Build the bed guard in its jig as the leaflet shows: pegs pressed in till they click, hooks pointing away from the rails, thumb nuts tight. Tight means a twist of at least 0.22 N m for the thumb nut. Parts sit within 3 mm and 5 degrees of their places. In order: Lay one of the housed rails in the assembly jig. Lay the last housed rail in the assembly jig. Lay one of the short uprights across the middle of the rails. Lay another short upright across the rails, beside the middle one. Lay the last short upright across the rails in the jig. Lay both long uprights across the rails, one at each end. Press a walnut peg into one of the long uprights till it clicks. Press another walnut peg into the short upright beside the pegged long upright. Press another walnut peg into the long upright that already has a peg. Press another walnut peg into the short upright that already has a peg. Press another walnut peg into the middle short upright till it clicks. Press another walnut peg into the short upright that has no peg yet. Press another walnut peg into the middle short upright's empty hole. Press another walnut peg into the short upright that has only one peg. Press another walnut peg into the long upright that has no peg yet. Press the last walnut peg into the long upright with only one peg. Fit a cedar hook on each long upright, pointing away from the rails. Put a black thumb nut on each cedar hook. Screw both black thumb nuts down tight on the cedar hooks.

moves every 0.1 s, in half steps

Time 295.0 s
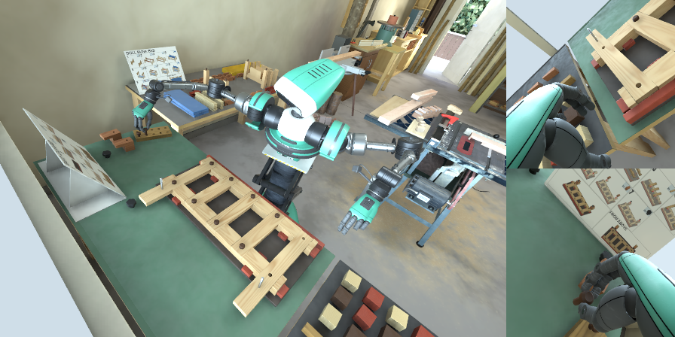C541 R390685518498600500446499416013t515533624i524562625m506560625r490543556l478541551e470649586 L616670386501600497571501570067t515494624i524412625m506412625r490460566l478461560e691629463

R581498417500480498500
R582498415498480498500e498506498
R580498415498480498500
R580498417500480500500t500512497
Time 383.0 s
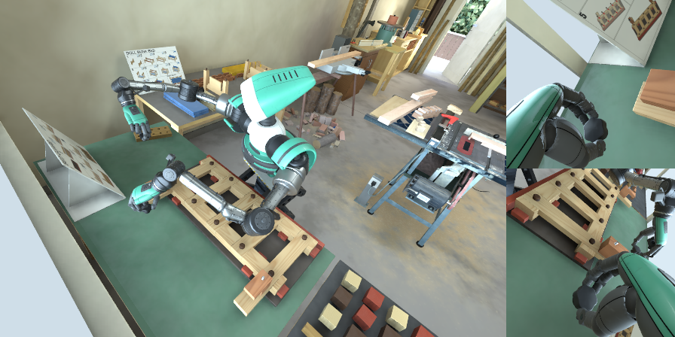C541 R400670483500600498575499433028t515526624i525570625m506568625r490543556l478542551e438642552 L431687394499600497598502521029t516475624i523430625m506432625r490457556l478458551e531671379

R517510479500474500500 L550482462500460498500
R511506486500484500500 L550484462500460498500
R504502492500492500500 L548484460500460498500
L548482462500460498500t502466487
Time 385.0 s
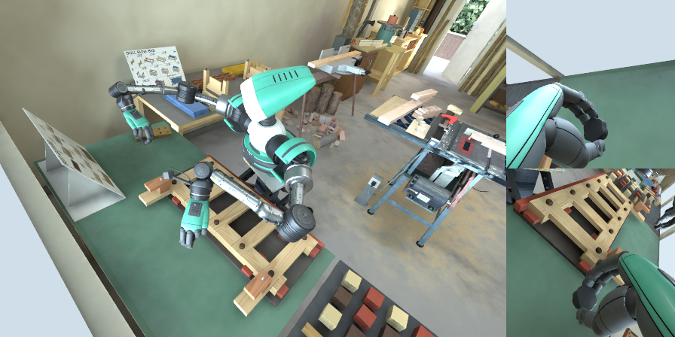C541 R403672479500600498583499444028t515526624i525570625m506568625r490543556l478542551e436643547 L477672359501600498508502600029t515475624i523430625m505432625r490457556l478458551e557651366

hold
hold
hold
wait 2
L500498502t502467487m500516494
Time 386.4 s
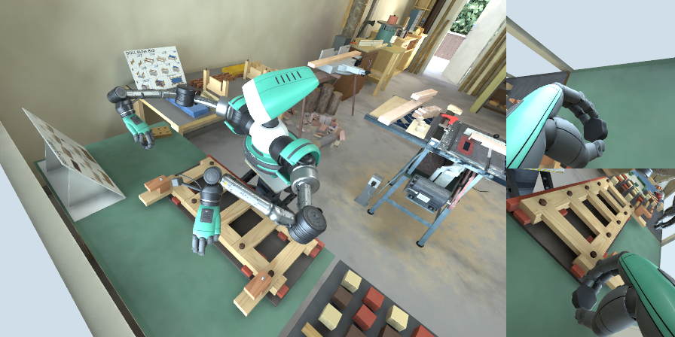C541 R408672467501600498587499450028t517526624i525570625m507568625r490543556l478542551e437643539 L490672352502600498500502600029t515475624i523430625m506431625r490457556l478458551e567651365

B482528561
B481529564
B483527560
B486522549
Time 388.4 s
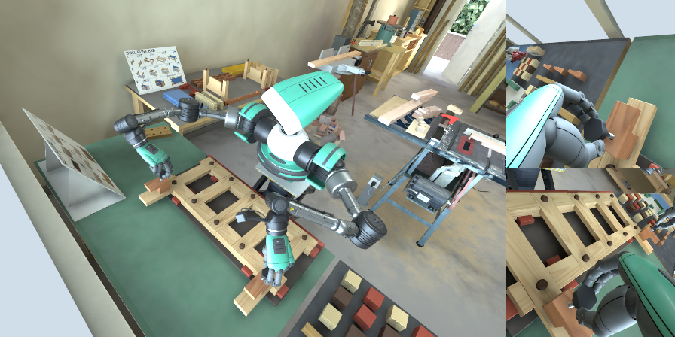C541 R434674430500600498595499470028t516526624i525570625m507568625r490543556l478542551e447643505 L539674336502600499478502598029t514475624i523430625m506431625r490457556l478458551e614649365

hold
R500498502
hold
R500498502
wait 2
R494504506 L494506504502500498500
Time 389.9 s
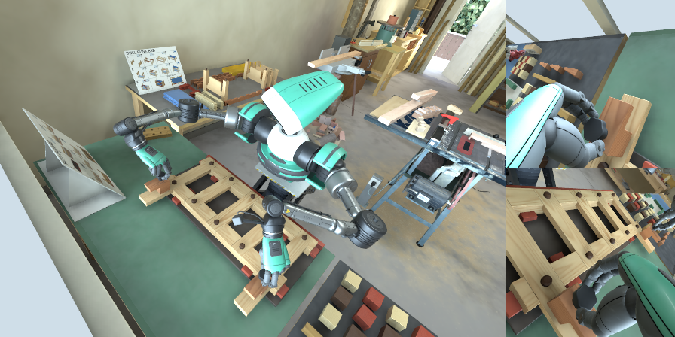C541 R432678431501600498595498470028t516526624i525570625m507568625r490543556l478542551e447645506 L537678337503600500479501598029t514475624i523431625m506431625r490457556l478458551e614648365

R500502500
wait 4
R500502498
hold
hold
R500500500502502502500t502525492i497485496m499489496 L502498500t503474492i498515496m500513495
R502498500t501509498i499495499m500496499 L502496498500502502500t501491498i499505499m500505499
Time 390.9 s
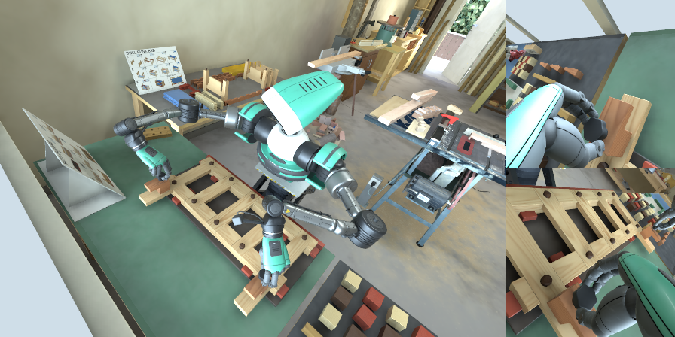C541 R432678431501600498595499470029t516526624i525570625m507568625r490543556l478542551e447645506 L537678337503600499479501598029t514475624i523430625m506431625r490457556l478458551e614649365

R502498500502506502500t501500500i501500500m500499500 L502496498500506502500t500499500i500501500m500501500
R502498500500516502500t500501500i501500500m501500500 L502496500500516502500t500499500
R500498500500552502500i500499500m500499500 L502498500500552500500i500501500
R500500502500590500500t500507499i498497500m499498500r500497510l501498508 L502498500500590500500t500493499i500502499m501503499r500502510l501503508
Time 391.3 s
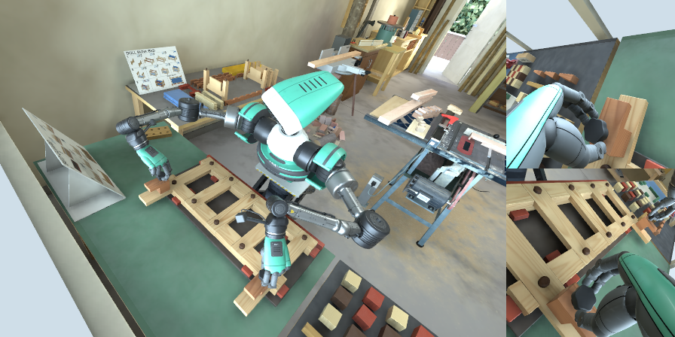C541 R432678430499600499589501455032t515523625i525571625m507569625r490543556l478542551e447645510 L537678336502600499495501600033t515478625i523430626m505431626r490457556l478458551e619649366

R500498504498612500500t501514497i498494499m499494498r500497508l501498507 L502498500500612500500t501486497i500505499m501505498r500502508l501503507
R502498504498618500500t503520495i498491498m499492497r500499503l501499503e518496609 L502498500500618502500t501479495i500508498m500508497r500501503l501501503
R502500502498618500500t504520495i498490498m500492497r500500497l500500498 L500498500500618502500t501477493i499511497m500510496r500500497l501499498e565498527
R502500500498616500500t504518496i498491498 L500498498500616502500t501478494
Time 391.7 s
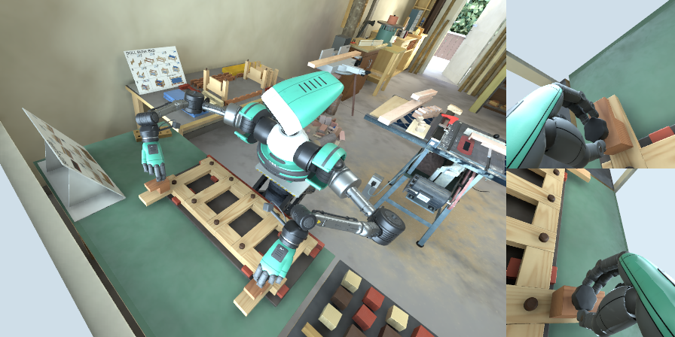C541 R432678431499600500529501404029t513525624i524570625m506568625r490541561l479540556e449645530 L538678336502600498568500573030t516475624i524430625m506431625r490459562l479460556e634650371

R502498500498614500500t505517496m500493498r500500497l500501498 L500498498500614504500t501479494r500499497l500500498
R504498500498614500500t505516496i499492498m500494498r500501497l501501498 L500498498502614504500t501480495i499510498r500499497l500500498
R504500498498616500500t505515496i499493498m500495498l501501498 L498498500502614502500m500510497l500500498
R504500498498616502500t504514497i499494499r500501498l500501498 L498498500500616502500
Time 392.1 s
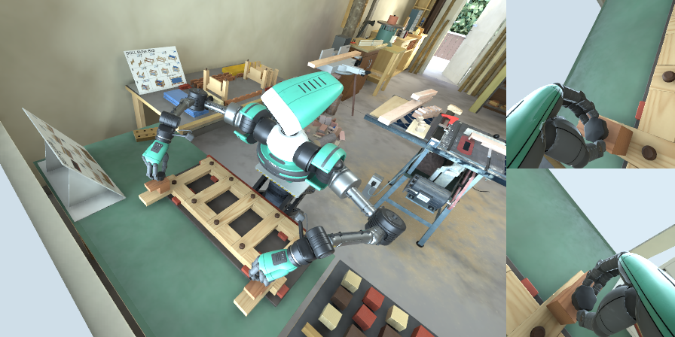C541 R432678432500600500452500413029t514524624i524570625m506567625r490541558l479541553e451645536 L538678336501600498600499502030t516475625i524430625m506431625r490459558l479460553e633651371

R504498496500618502500m500496499e484476443 L498498500500618502500t500482495i498509498m500509497r500499498l500499498e419504471
R502498496500618502500t505517496i499493498m500495498r500501499l500501498 L498498500500618502500t500483495i498508498m500508497
R502498496500618502500t506517496i499493498r499501499 L498498500500618500500t501485496i499507498
R502498496500614502500t505513498i499495499m500496499e488474397 L500498500500614500500t500488497i499506499m500506498r500499499
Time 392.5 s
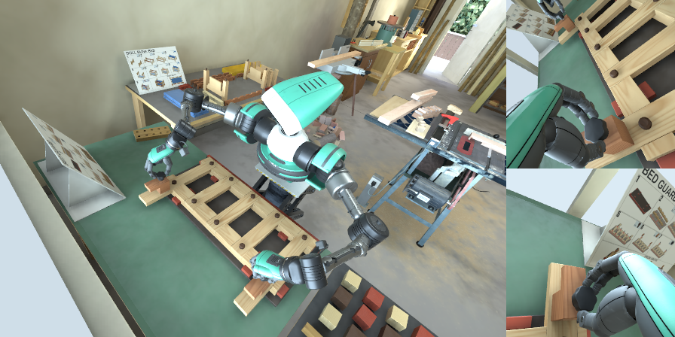C541 R433678432500600500406500466029t513524624i524570625m506567625r490542557l478542551e448641523 L537678336498600498576500435030t515476624i524430625m506431625r490458557l478459551e615652365

R500498494502580502500t502505499i500498500m500498500r500499500l500500501 L500498500500580498500t500495499i500502499m500502499r500499500
R500496496502536502500t500499500i500501500m500501500 Lt499500500i500499500m500499500r500500501
R500498496502476500500i500502500m500501500 L500498500498476498500t500501500i500499500m500499500r500501501l500500501
R500498498500428500500t502499500i500503500m500502500 L502498500500428500500t500501500i500498500m500498500e576504505
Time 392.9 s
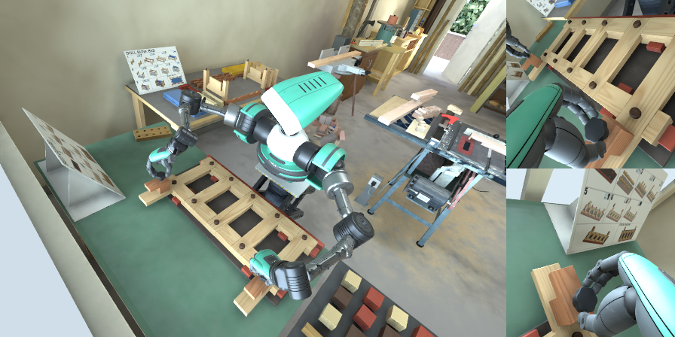C541 R433678432500600500400500510032t510522624i524570625m506568625r490541557l478542552e447638515 L537678336498600499541500409033t516477625i524429625m506430626r490458557l478459551e606651364

R500500500500402500500t502498500i500503500m500502500 L504498500500400500500t500502500i500498500m500498500
R500498502500396500500t502496500i500505500m500505500r500500501l500499501 L504498500500394500500t500505500i500495500m500495500r500500501l500501501
R498500500500394500500t502496500i500502500m501505500r500498503 L500500500500394500500t500504500r500500503l501501503
R498500500498394500500t502498500i500501500r500499506l501498503 L500502500500394502500i500499500r500501504l500500503
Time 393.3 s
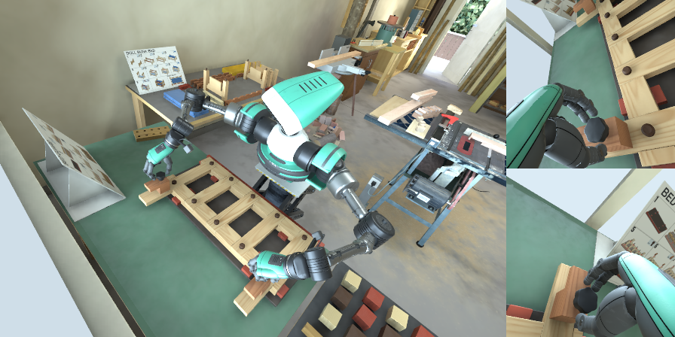C541 R433678431500600501422500438041t513518624i524575625m506574625r490541558l478541553e449643530 L537678336500600498593499462041t515481625i524424625m506426626r490458558l478460553e625652368

R498500500498394500500t501500500r500500504l500499503 L500500500500392502500l501501503
R498498502498396500500r500500503l501498504 L502500502500394502500l500500502
R498498502498396500500r500500502e500502502 L502498502500394502500r500500502
R498498500498396498500r500500502l501499503 L500500502500396500500l500500502e516488507
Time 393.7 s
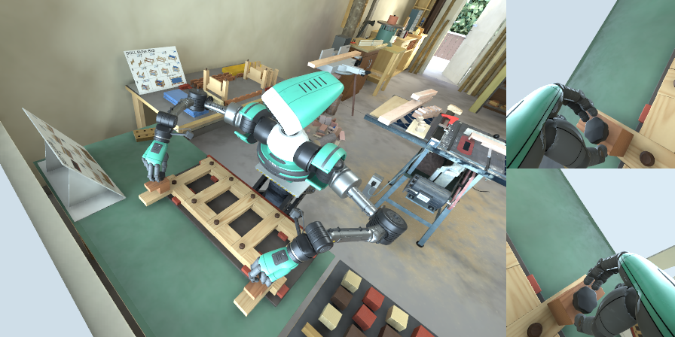C541 R433678431498600500484500401042t514518624i524575625m507575626r490540563l479539557e451645536 L538678336501600498593500536042t515482625i524425625m506425626r490459562l478460556e636651372

R498498498498394498500r500500502 L500500500498396500500r500500502
R500500498500394498500r500500502 L498498500498394500500r500500502
R500500498500394498500l500500501 L498500500498394500500r500500502l500500502
R502500498500394498500t501503500i500498500m500497500e484496409 L500500500500394500500t500497500i500502500m500503500r500501502l501501502
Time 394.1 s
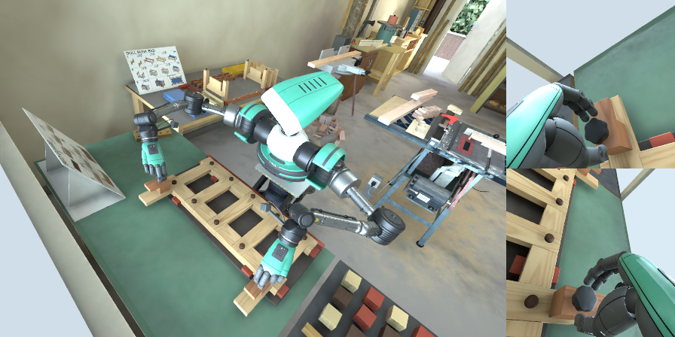C541 R432678431498600499547500412042t514518624i524575625m507575626r490540565l479538559e448646525 L538678336501600499553501585042t515482625i524425625m506425626r490459564l478460558e631649370

R502500498500394498500t501505500i500495500m500494500 L500500500500396498500t500494500i500505500m500506500
R502496498500400500500t500505500 L500500500500400498500e411490476
R502498500502436500500t500505500i500495500m500495500l500501501 L500498502498436498500t500495500i500505500m500505500
R500498500502482500500t500501500i500499500m500499500 L500498500498482498500t500496499i499501500m500502499
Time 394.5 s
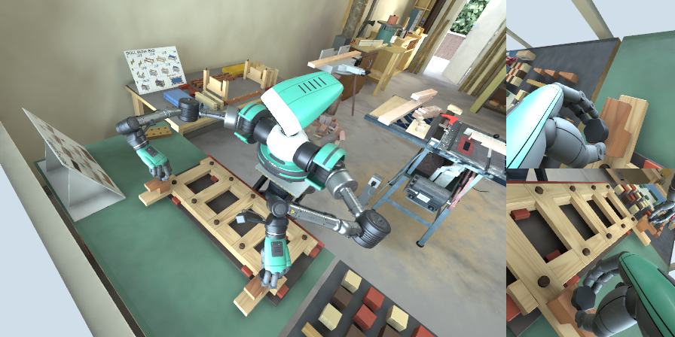C541 R433678430500600497594499466033t515522625i524571626m507569626r490540566l479539559e447645507 L537678336500600499483501599033t514478625i524430625m506430626r490460566l479461560e617648365

R500498502502542500500t501513497i499493499m499494498r500501499l500501499 L502498500500540498500t502484496i499506498m500506497r500499498l500499498
R500500504502588500500t502527491i498486496m499488495r500500497l500500497e503500584 L502500500500586498500t503473492i498511497m500511496r500500497l500500497
R502500504500612500500t503532489i498483495m499486494l501500497 L502498500500612498500t503471491i499512497m500512496r500500497l501500497
R502498502500616500500t504527491i498485496m500488495r500500497 L502498500500618500500t502471491i499513497m500513496r500500497l501500497
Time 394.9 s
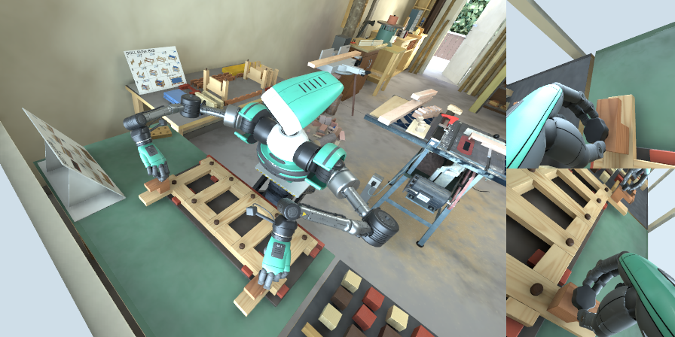C541 R432678431499600499567500426028t513525624i524570625m506567625r490540563l479539557e447645521 L538678336502600499530501595030t515476624i524431625m506432625r490460563l479461557e627649369

R502500502498616500500t505526492i498485496m500488496r500500497l501501498 L500498500500616502500t502472491r500500497
R502500500498614500500t506522494i498487497m500490497l500500498 L500498498500614502500t501476493i498512497m500512496r500500497l500500498
R504500500498612500500t505519495i499489498m500491498r500500497l500500498 L500498498500614502500t501479494i498511498m500510497r500500497l500500498
R504500500498612500500t505516496i499491498m500493498r500500497l500500498e511490530 L500498498500614502500t501482495i498508498m500508497l500500498
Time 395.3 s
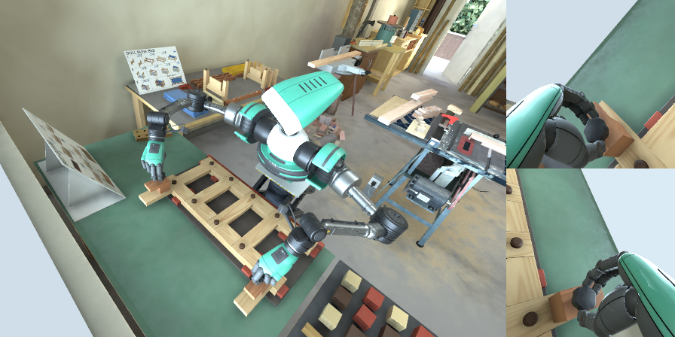C541 R432678431499600500503500400028t513525624i524570625m506567625r491540561l479540555e451646535 L538678336502600498585500553029t515475624i524431625m506431625r490460560l479461555e636650372

R504500500500612500500t505513497i499492498m500495498l500501498 L500498498500612502500t500485496i499507498m500507497r500499498l500499498
R504500498500612500500t505511498i499494499m500496499r500501498l500501498 L500498500502612502500t500487497i499506499m500506498l500499498e451502478
R504500496500614500500t505509498i499494499m500497499l500501498 L498498500502614502500t499488497r499499498
R504500496500618502500t506510498e481476427 L498498500502616502500t499486496i499508498m499508498r499499499l500499499
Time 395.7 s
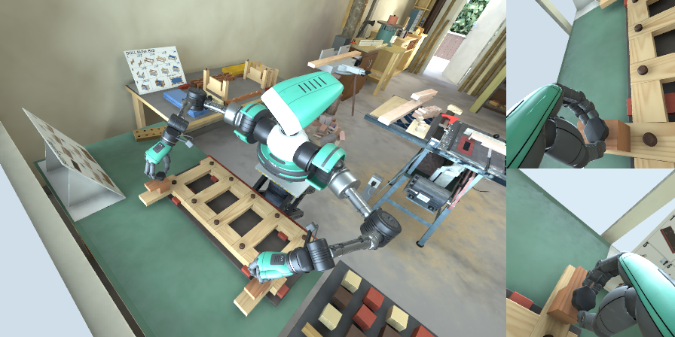C541 R432678432500600500425500434030t513524624i524569626m506567625r491541557l479541552e450643532 L537678336500600497594500467030t515476624i524430626m506431625r490459557l479460552e627651368

R502500496500618502500t506511498m500496499r499501499l500501499 L498498500500618500500t499485496
R502498496500618502500t506512498 L498498500500618500500t499486497m500507498r500499499
R502498494502592502500t503506499i499497499m500498499e492482412 L498498500500592500500t500493499i500503500m500503499
R502498494502552502500t500501500i500501500m500501500r501499501l500499500 L498498500500550498500t501500500i500499500m501500500r500501500
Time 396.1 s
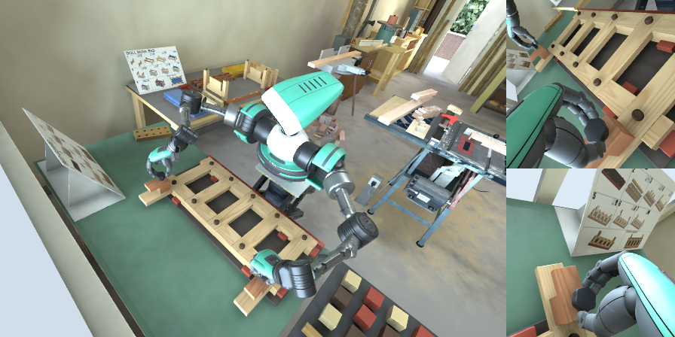C541 R433678432500600500400500505030t512523624i524569625m506567625r490541557l478542551e447639515 L537678336497600499545500411031t515476625i524431625m506431625r490458556l478459551e606651364

R500498496500494500500t501499500 L500498500500494498500t500501500m500498500
R500498496500440500500t502499500i500502500m500502500 L502498500500440498500t499501500i500498500m500498500e562500505
R500500500500408500500t502498500i500503500m500502500 L504498500500406498500t499502500i500498500m500497500
R502498502500396500500t501497500i500504500m500503500 L504498500500394500500t500503500i500497500m500497500
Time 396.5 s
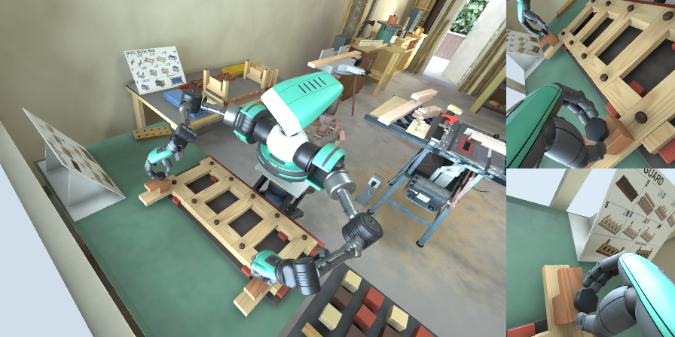C541 R433678431500600500401500484034t513521624i524571625m506569625r491540558l478541552e448640522 L537678336499600498562499422035t515478625i524428625m506429626r490459557l478459551e614651365

R500500502500394500500t501496500i500504500m500506500r499500503l500500503e517518581 L502500500500394502500t500504500i500496500m500496500
R498500500498394500500t501499500r499499504l500499503 L500500500500394502500i500497500r500500501l500501501
R498500500498396500500t502500500m500503500l501499506 L500500502500394502500t500501500i500499500m500499500r500500502
R498500502498396500500t501501500r500501504 L500502502500394502500r500499505l501502505
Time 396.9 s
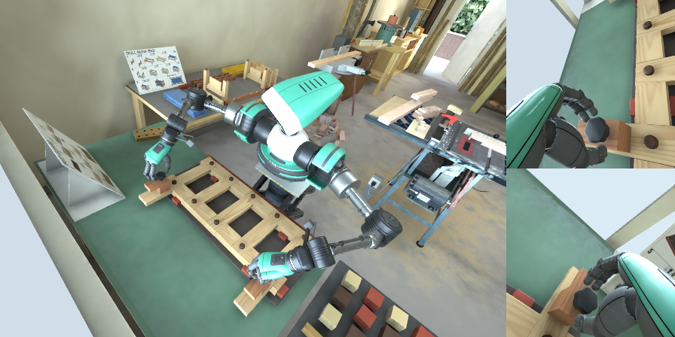C541 R433678431499600500438500422042t514518624i524575625m506575625r490540561l478540554e451644535 L537678336500600497599499484042t515482625i524424625m506425626r490459557l478459552e632651370

R498498500498396500500r500501504l501499504 L500500502500394502500r500500504l501501504
R498500498498394498500l500500502 L500500502500396502500
R500500498500394498500r500500502e488498463 L500500500500396502500r500500502l500500502
R500498498498394498500l500500501 L500500500500396500500r500500502
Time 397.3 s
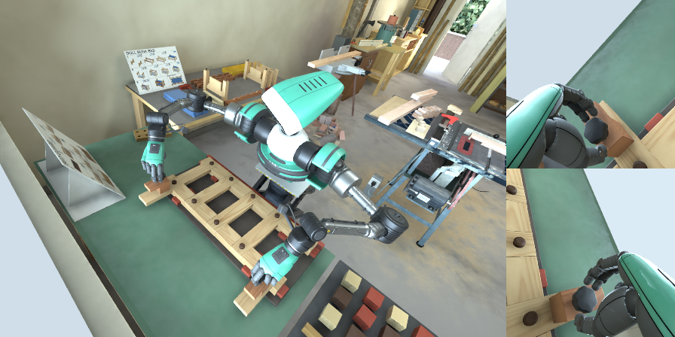C541 R433678431499600500516500401042t515518624i524575625m506575625r490540565l479539559e450645533 L538678336501600498578501563042t515482625i524425625m506425626r490459562l479461556e636650372

R500498498498396498500r500500501 L500498500500394500500r500500502l500500502e453490478
R500500498500396498500i500499500 L500500500500394498500t500499500i500501500m500501500r500501503l500500503
R500500500500394500500t500505500i500495500m500495500e486496401 L500500500498394498500t500494500i500505500m500506500
R502498500500394500500 L498500502500396498500r500500502
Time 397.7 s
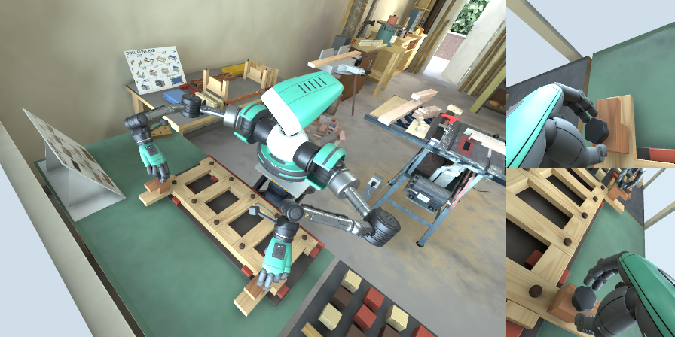C541 R432678431499600498572499430041t515519624i524575625m506575625r490540566l479539560e447645517 L538678336500600499524501597041t515481625i524425625m506426626r490460565l478461559e625648368

R502498500502420500500t500505500i500495500m500495500 L500498502500420498500t500495500i500505500m500506500
R502500500502460500500t500504500i500499500m500496500 L500498502500460496500t501495499i499502500m500502499l501500500
Rt501508498i499495499m500496499l500500499 Lt502483496i499507498m500508497r500500498l501500498
Rt502523493i499488497m500490496r500500497l500500498 Lt504472491i498512497m500512495r500500497
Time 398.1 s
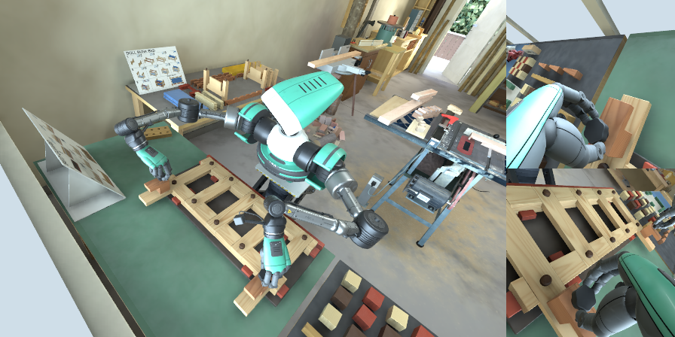C541 R433678431500600498595499469032t515523625i524571626m506569625r490540566l479539560e447645506 L537678336501600499479501598032t514477625i524430626m506431626r490460566l479461560e615648365

Rt503534487i498481494m499485493l501500497 Li498512496l501500497
Rt503530489i498482495m499487494r500500497 Lt504474492i498514497m499514495r500500497l501500497
Rt502523493i498485496m500490496r500500497l501501497 Lt503475493i498513497r500500497
R502498500t501519495i499487497m500492498r500500497 Lt503477493i499512497m500512496r500500497l500500498
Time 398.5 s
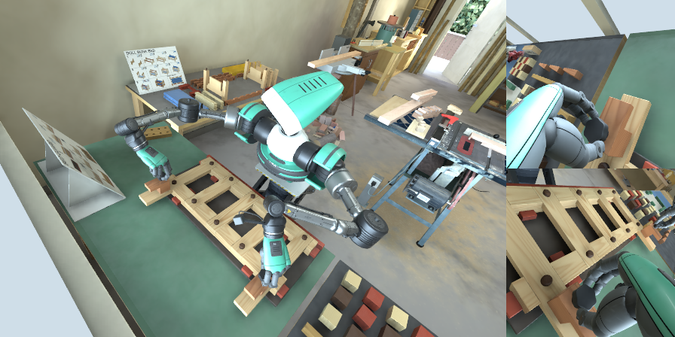C541 R433678431500600498595500469028t515526624i524571625m505567624r490540563l479539557e447645506 L538678336502600499479501598029t514475624i524431625m506432625r490460562l479461556e615648365

Rt501517495i499488497m500493498r500500497l500500498 Lt503479494i499511497m500510496r500500497l500500498
Rt501516496i499489498m500494498r500500497l500500498 Lt503482495i499508498m500508497l500500498
Rt501514496i499490498m500495498l500500498 Lt502484496i499507498r500499497l500499498
Rt501513497i499491498r500501497l500501498 Lt502486497m500507498l500499498
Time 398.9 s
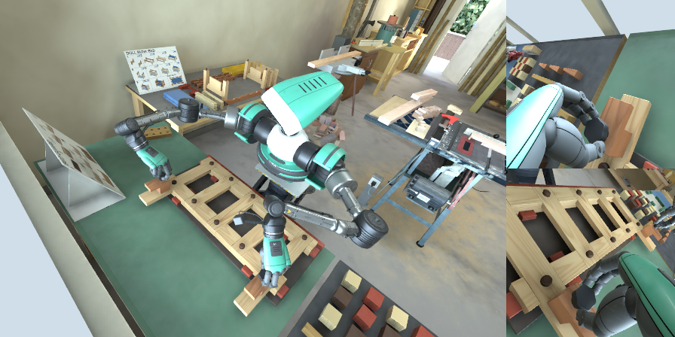C541 R433678431500600498595500469029t515525624i524570625m506567625r490540559l479540554e447645506 L538678336502600499479501598030t514476624i524431625m506432625r490460559l479461554e615648365

Rt501512497i499492498m500496499l500501498 Lt502487497i499507499
R500498502500504500500 L500500500500504500500t502486497r499499499l500499499
R500498502500518500500t501513497r499501499l500501499 L500500500500518500500l500499499
R500498502500556500500t501514497i499491498m500495498e500498558 L502500500500556500500
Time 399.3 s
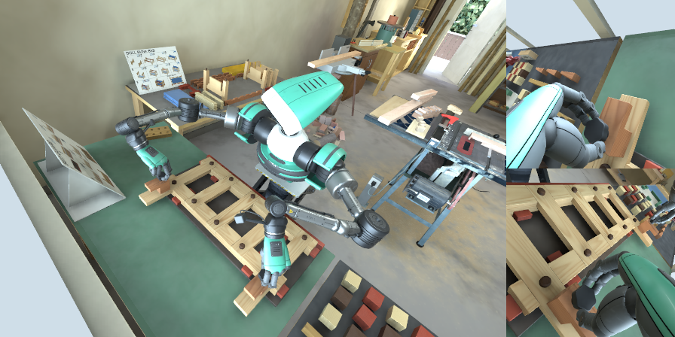C541 R433678431500600499592500461030t514524624i524570625m506568625r490541557l478541551e447645508 L537678336502600499489501599030t515476624i524431626m506432625r490459557l478459552e616648365

R500498500500594500500 L502500500500592500500t502487497i499506498m500506498r500499499l500499499
R500498502500614500500t502515496m500494498r500502499 L502500500500612502500e595500530
R500498502498616500500t503518496i498490498 L500500500500616502500t501488497m500505498r500499499
R502500502498614500500t504520495i498489498m500493498 L500500500500616502500t500486497i499507499m500506498
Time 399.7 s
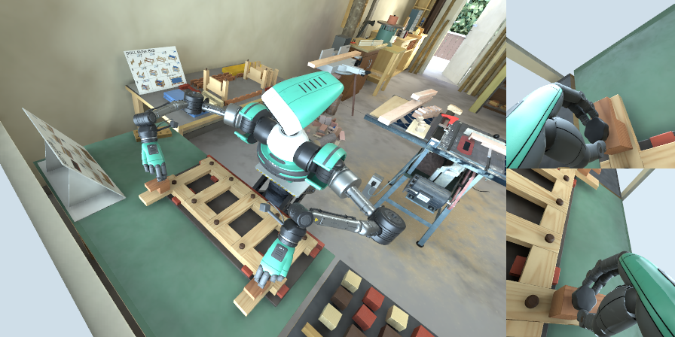C541 R432678431499600500538500407029t513524624i524570625m506568625r490543556l478542551e448645527 L538678336502600498561501579030t516476624i524430625m506432625r490458556l478458551e632648370

R502500500498614500500i498489497 L500500500500614502500t500482495i499509498m500508497
R502500500498612500500 L500500500500612502500t500480495i499510498m500509497r500499500
R502500500500612500500t505518496i499490498m500494498e507490520 L500500500502612502500t500481495
R502500500500612502500t505517496i499491498 L500500498502612502500t501482495
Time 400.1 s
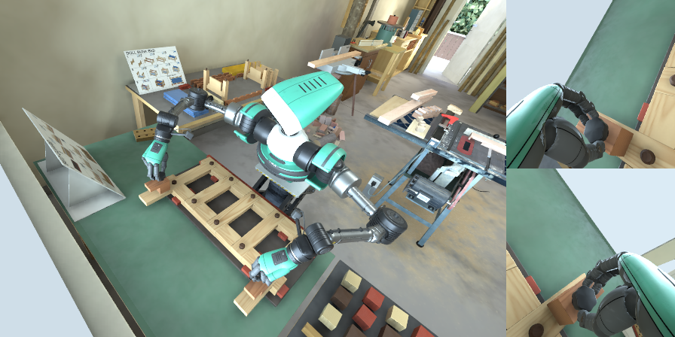C541 R433678432500600500461500408029t513524624i524569625m506567625r490543556l478542551e451645537 L538678336500600498599500512030t514475624i524430625m506432625r490457556l478458551e636650372

R502500498500612502500 L498498498500612502500t501483496i499509498e443504476
R502500498500614502500t505516496m500495498 L498498500500614500500m500508497
R502500498500616500500i498492498 L498498500500616500500t500484496
R502500496500618502500t506515497 L498500500500618500500i499508498
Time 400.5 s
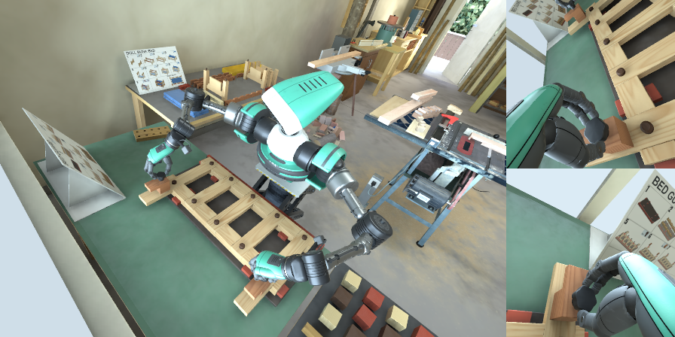C541 R433678432501600499407500464029t513524624i524569625m506567625r490543556l478542551e449641528 L537678336498600498577500437030t515476624i524430625m506432625r490457556l478458551e621651367

R502498496502616502500t505513497i499493498m500496499e486472393 L500500500500614500500t500487497i499507499m500506498e385490483
R500498496502584502500t502506499i500497499m500498499 L500498500500584498500t500495499i500503499m500503499
R500498496502542502500t500500499i501500500m500501500 L500498500500542498500t500501500i500499500m500499500
R500498498502482500500t501499500i500502500 L502498500498482498500i500499500m500499500
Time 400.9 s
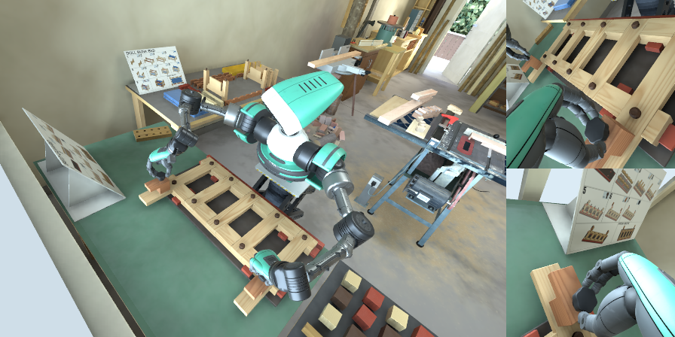C541 R433678432500600500401500511032t511522624i524569625m506568625r490543556l478542551e448638513 L537678336498600500540501408033t516477625i524429625m506431625r490457556l478458551e604650364

R500498498502432500500t502499500i500503500m500502500 L502500500498430498500t499501500i500498500m500498500
R500498500500402500500t502499500i500503500m500502500 L504500500500402498500t500502500i500498500m500498500
R500500500500396500500t500497500i500504500m500504500e514520589 L504500500500394500500t500505500i500496500m500495500e605498518
R500500502500394500500t500497500m500504500 L502498500500394502500t500504500r500500503l500501501
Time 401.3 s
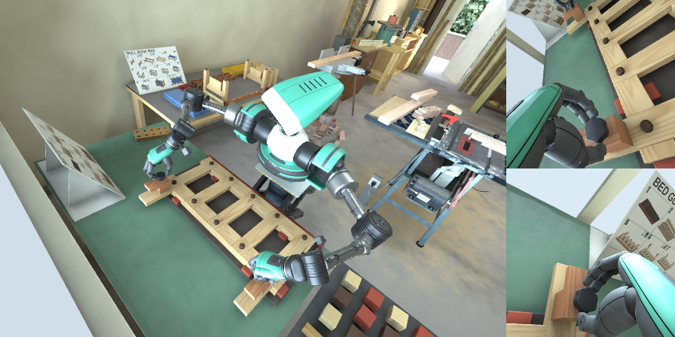C541 R433678431500600501415500447038t513520624i524574625m506572625r490543556l478542551e449641527 L537678336500600498588499453039t515480625i525426626m506427626r490457556l478458551e621651366

R500500500498394500500r500499502l500499502 L502500500500394502500t500502500i499498500r500502506l501502505
R498498500498394500500t501499500r500498504 L500500502500394502500i499500500r500501504l500502504
R498498500498394500500t502500500r500496505l501498505 L500500502500394502500r500502506l501501506
R498498500498394498500r500499506l501499503 L500498502500394502500
